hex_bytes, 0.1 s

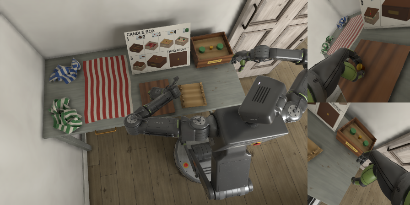R 491 1041 644, 5 98 -20, -27 20 94, 55, tips 15 12 124, 24 82 126, 6 82 125, -10 40 66, -22 39 60. L -3 1196 514, -5 100 1, 92 5 -39, 26, tips 15 -27 124, 24 -67 125, 6 -68 124, -10 -40 65, -21 -39 59. Base. Camera 2052, -2 93 36, 100 2 0

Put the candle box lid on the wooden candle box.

8008008008008008006CC800800800800800800800800800800800800800800800808801815800800800C067F788A82580A7B78168007C081380080082B7FF800820800800800
